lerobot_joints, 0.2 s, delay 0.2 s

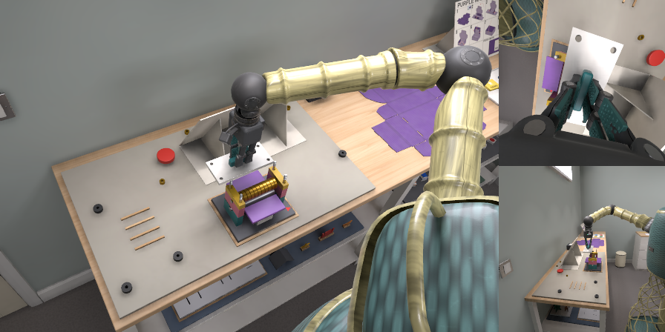R joints 121 57 60 120 -77 -79 -23, 634 -261 250, 1 0 -100, 99 -17 1, 16. Torso joints 728. Base. Camera 130 248 1097, 43 -46 -78, -65 -76 10
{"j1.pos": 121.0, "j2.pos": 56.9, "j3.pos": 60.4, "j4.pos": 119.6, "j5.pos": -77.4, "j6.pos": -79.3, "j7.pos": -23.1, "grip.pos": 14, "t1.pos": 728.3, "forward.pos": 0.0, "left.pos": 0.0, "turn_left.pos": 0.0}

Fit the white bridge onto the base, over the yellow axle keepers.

{"j1.pos": 121.3, "j2.pos": 63.4, "j3.pos": 58.4, "j4.pos": 125.5, "j5.pos": -80.8, "j6.pos": -79.8, "j7.pos": -23.0, "grip.pos": 6, "t1.pos": 729.4, "forward.pos": 0.0, "left.pos": 0.0, "turn_left.pos": 0.0}
